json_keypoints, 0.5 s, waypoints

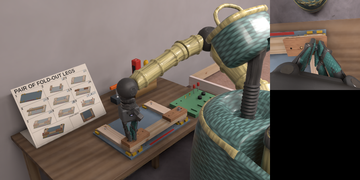R 517 146 94, 0 -1 -100, 14 99 -1, 9. Camera -418 644 862, 77 -44 -46, -52 -85 -5
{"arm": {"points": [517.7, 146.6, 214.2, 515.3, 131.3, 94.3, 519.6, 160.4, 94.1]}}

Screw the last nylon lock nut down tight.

{"arm": {"points": [517.4, 147.1, 216.0, 508.4, 142.1, 96.0, 527.1, 149.3, 96.0]}}
